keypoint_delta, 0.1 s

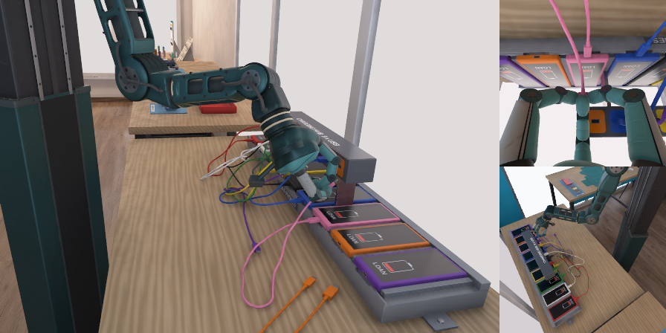R 167 297 672, 68 71 17, 15 -36 92, 9, tips 0 -14 137, 14 8 138, 7 -4 128. Base. Camera 412, 2 36 93, 100 -4 0

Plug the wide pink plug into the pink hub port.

R500500500501497508499503492t501516487i482485481m495503509 B500500500
